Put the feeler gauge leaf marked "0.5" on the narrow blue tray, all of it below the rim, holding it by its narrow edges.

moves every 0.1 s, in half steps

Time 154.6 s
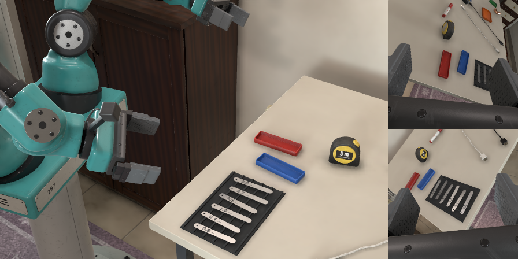C536 R483642437593535514505525403094 L526647569578529445454468417094

hold
R507506507501500504500
R517516515504500511488
R531530527506500521500
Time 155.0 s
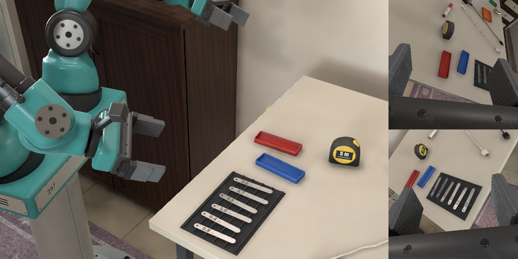C536 R485645439590540515504527404082 L526647569578529445454468417094

R543542537505502528486
R551550544504506532500
R551554548502510532487
R552556550498514531500
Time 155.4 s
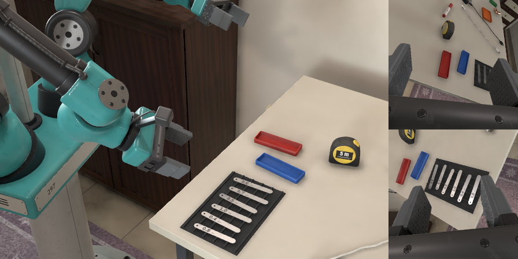C536 R496656449579560512492529405060 L526647569578529445454468417094

R554562551495516527487
R542554541494514521500
R523534524494510513500
R517518515495508505500
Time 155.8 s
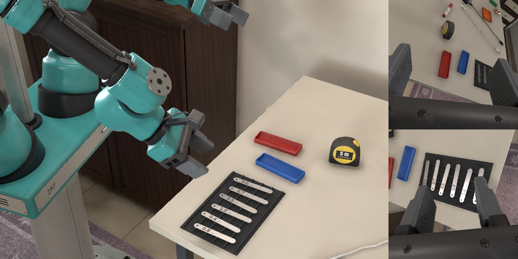C536 R504665456571571502480523405050 L526647569578529445454468417094

R515518516496508503500
R515520516496506503500
R515518514496506503500
R512520512494508503490
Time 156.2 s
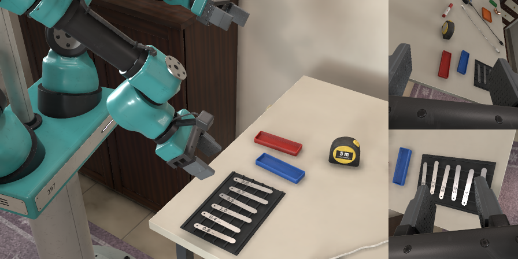C536 R507669459569572496474520405050 L526647569578529445454468417094

R522532522492512503500
R535554536489518504481
R542568543484522501500
R543572545483522495491
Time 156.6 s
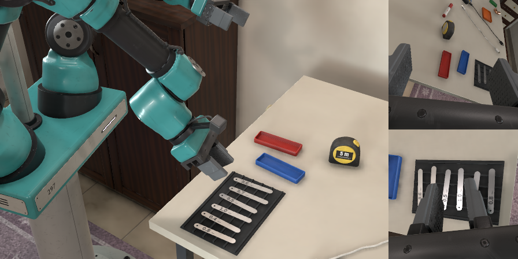C536 R514681467567572480462510408025 L526647569578529445454468417094

R540576543484520489500
R536578540485520484500
R528570533489516482500
R518554523493512483500
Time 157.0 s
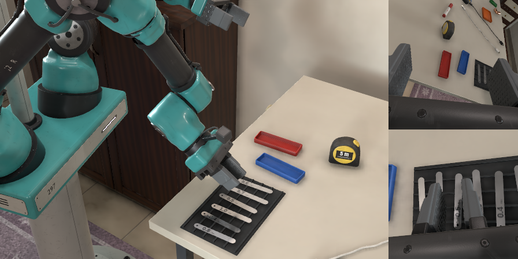C536 R521695474570563467452507413022 L527647569578529445454468417094

R508532513
R503512506499502496500
hold
hold
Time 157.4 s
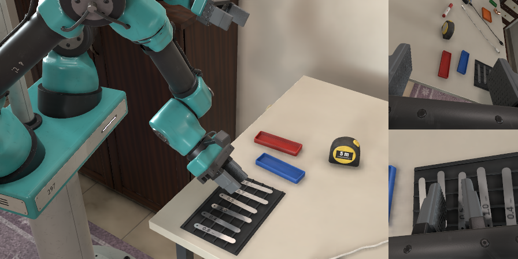C536 R522699476572559464450509414022 L526647569578529445454468417094

R500504498500502502500
R503520493501510514500
R508536490503516526500
R511540492505514528500
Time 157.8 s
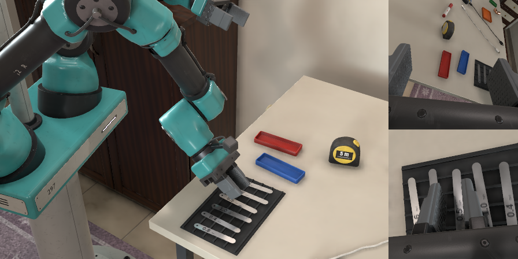C536 R523704474561568459442503418022 L526647569578529445454468417094

R507538493506510521500
R503530495502506512500
R502520498
R500510498
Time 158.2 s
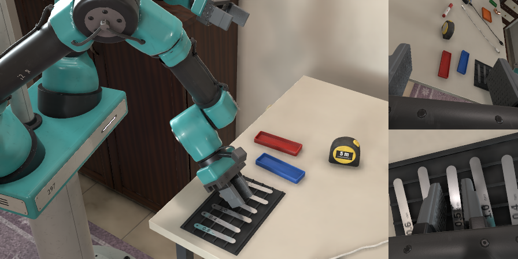C536 R524710473554573458439499421022 L526647569578529445454468417094

hold
hold
R500500500500500500484
hold
hold
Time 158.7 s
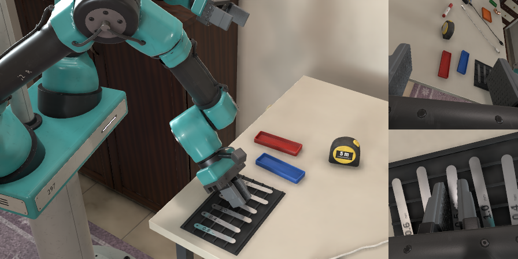C536 R524710473554573458439499420013 L526647569578529445454468417094

hold
hold
hold
R505484505
R513466514
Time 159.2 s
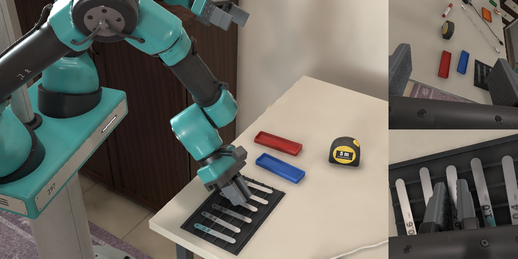C536 R525708474554573458439499420012 L526647569578529445454468417094

R535454538500502500500
R558454561500504500500
R571466575
R575484578502502500500
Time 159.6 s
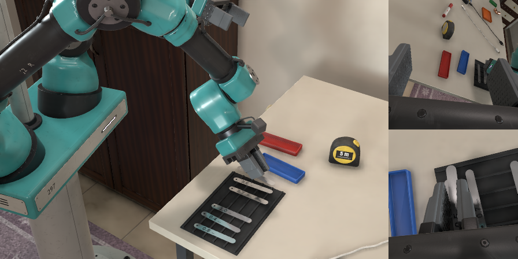C536 R535700485553573457438499422012 L526647569578529445454468417094

R576502582502504500500
R571514575
R555526557
R535530534500500498500
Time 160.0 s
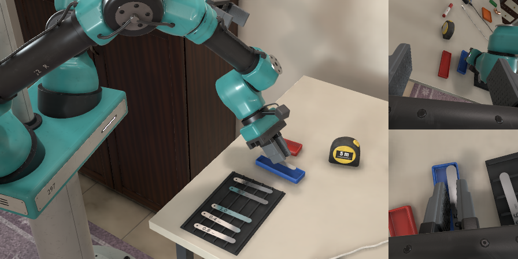C536 R550703502552573456436499423012 L526647569578529445454468417094

R515520516
R503506504
hold
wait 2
R502506500
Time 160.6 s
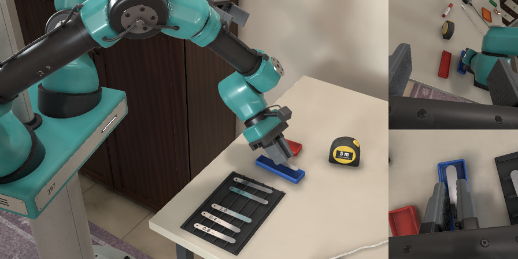C536 R551705503553573456436500423012 L526647569578529445454468417094

R502510500
R502512500500502500500
R500510500
R500510500
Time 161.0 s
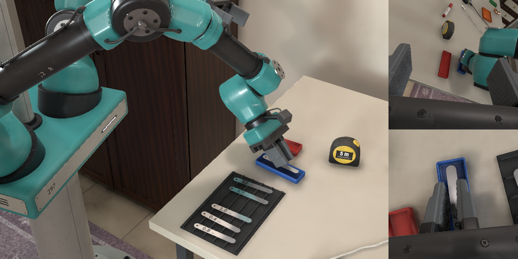C536 R552707503552573455435500424012 L526647569578529445454468417094

R500508500
R500510500
R500510500
R500508500
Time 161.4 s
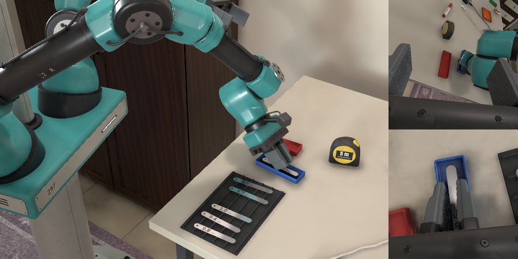C536 R552709503552573455435500424012 L526647569578529445454468417094

R500504500
R500502500500500500510
R500502500500500500503
R500500500500500500496
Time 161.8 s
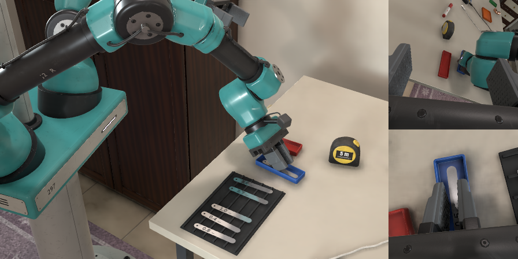C536 R552710503552573455435500424014 L526647569578529445454468417094

hold
hold
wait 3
R500492500
R500482500
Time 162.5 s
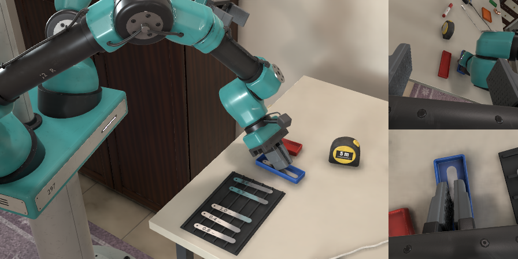C536 R552709503552573455435500424007 L527647569578529445454468417094

R500468500
R500454500500500500505
R496434503
R489422506500500500538
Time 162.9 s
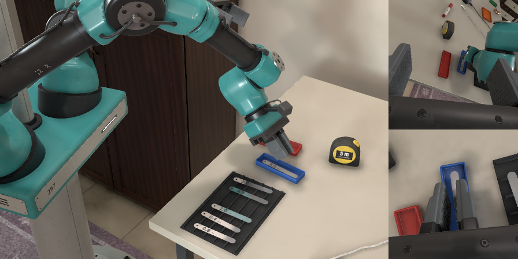C536 R551699503552572455435500424012 L527647569578529445454468417094

R483418509
R478426512500500502540
R476440513500500502540
R476450513500500500540
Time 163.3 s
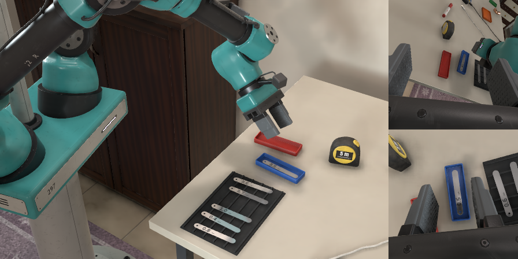C536 R547683506552573456435500424047 L526647569578529445454468417094

R480466512500500500540
R483478509500500500538
R491490504
hold
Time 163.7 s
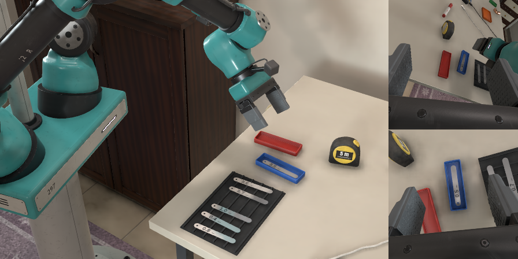C536 R543678507552573456435500424079 L526647569578529445454468417094

hold
hold
hold
hold
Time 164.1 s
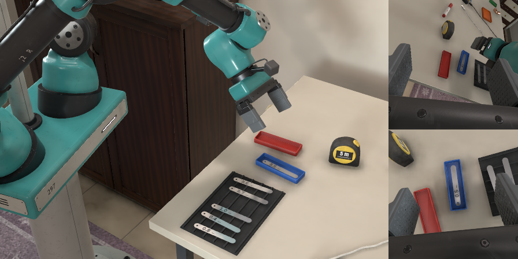C536 R543678507552573455435500424094 L526647569578529445454468417094

hold
hold
hold
hold
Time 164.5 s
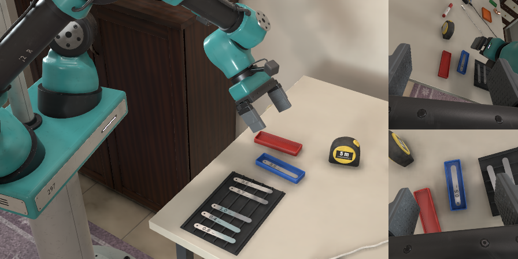C536 R543678507552573455435500424094 L526647569578529445454468417094

hold
hold
hold
hold
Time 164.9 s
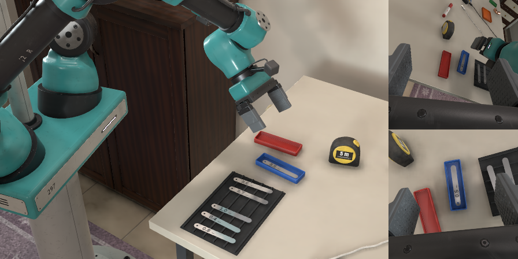C536 R543678507552573455435500424094 L526647569578529445454468417094

done
